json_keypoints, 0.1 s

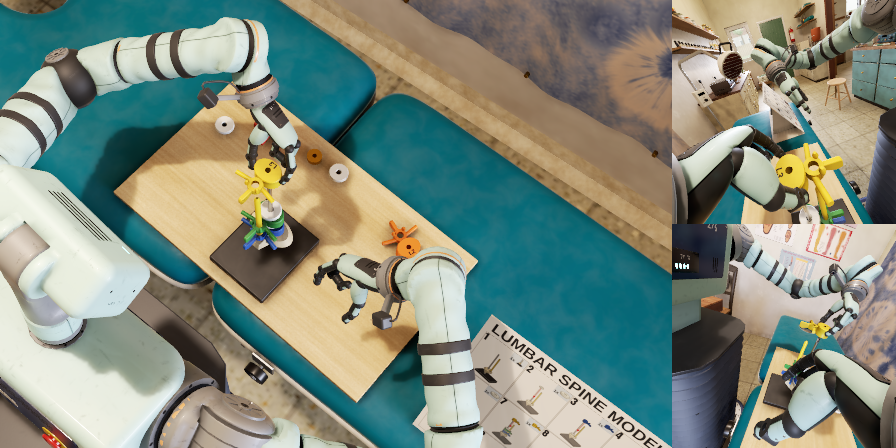R 331 -197 1015, -46 13 -88, 26 97 0, 39, tips 13 4 105, 13 75 105, 5 36 63. L 421 2 1043, -45 -9 -89, -19 98 0, 26, tips 13 -12 105, 13 -64 105, 5 -38 53. Camera -39 -423 2339, 33 21 -92, 62 -78 4
{"right": {"points": [386.1, -212.1, 1120.1, 323.4, -225.8, 1014.5, 338.8, -168.4, 1014.6], "thumb": [12.7, 3.5, 104.6], "index": [12.9, 74.8, 105.5], "middle": [5.2, 36.4, 62.5]}, "left": {"points": [475.6, 12.6, 1149.2, 416.8, 24.5, 1042.8, 425.6, -20.9, 1042.9], "thumb": [12.7, -12.3, 104.7], "index": [12.9, -64.4, 105.2], "middle": [5.4, -37.8, 53.0]}}

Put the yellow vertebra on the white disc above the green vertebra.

{"right": {"points": [386.0, -211.8, 1120.2, 323.3, -225.6, 1014.6, 338.7, -168.2, 1014.6], "thumb": [12.7, 3.6, 104.6], "index": [12.9, 75.0, 105.5], "middle": [5.2, 36.4, 62.1]}, "left": {"points": [475.9, 12.2, 1146.4, 418.5, 16.7, 1039.9, 424.4, -13.9, 1040.0], "thumb": [13.6, -23.0, 103.5], "index": [13.9, -53.4, 103.7], "middle": [5.4, -37.8, 52.9]}}
